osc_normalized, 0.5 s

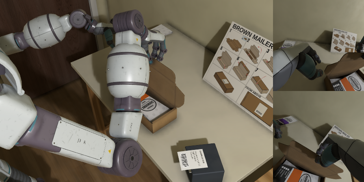R 669 -34 1029, 0 0 -100, 100 -1 0, 0, tips 22 48 153, 30 66 154, 6 66 155. L 677 195 956, -1 -72 -70, -100 2 0, 26, tips 21 -35 153, 30 -81 155, 6 -81 154. Base. Camera 49 -804 1762, 42 61 -67, 79 -61 -7

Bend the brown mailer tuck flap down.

[-0.086, -0.002, -0.006, -0.004, -0.667, -0.015, 0.99, 0.000, 0.000, 0.000, 0.000, 0.000, 0.000, 0.000, 0.000, 0.000, 0.003, 0.002, -0.003, 0.000, 0.000, 0.000, 0.55, 0.000, 0.000, 0.000, 0.000, 0.000, 0.000, 0.000, 0.000, 0.000, 0.000, 0.000, 0.000]
